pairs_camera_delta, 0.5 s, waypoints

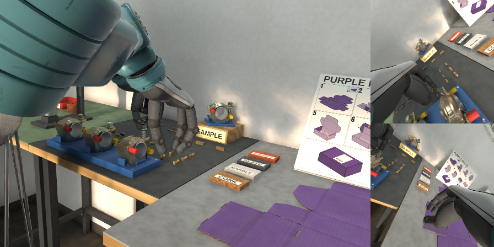R -28 41 578, -5 96 26, 81 -11 57, 16, tips 15 31 124, 21 62 125, 4 63 125. L -113 1 838, -5 97 25, -57 18 -80, 4, tips 15 -33 124, 16 -59 125, 7 -44 63. Base. Camera 335, 6 -97 -25

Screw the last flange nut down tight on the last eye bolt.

R: position x=+0 y=+0 z=+0 grip=+1 thumb thumb_x=+0 thumb_y=+1 thumb_z=+0 index index_x=+0 index_y=+0 index_z=+0 middle middle_x=+0 middle_y=+0 middle_z=+0 | L: position x=+0 y=+13 z=+4 rotation rx=+0.0 ry=+0.4 rz=+0.2 grip=-4 thumb thumb_x=+2 thumb_y=-15 thumb_z=-5 index index_x=+3 index_y=+14 index_z=-5 middle middle_x=+0 middle_y=+0 middle_z=+0 | base forward=+0 left=+0 turn_left=+0.0
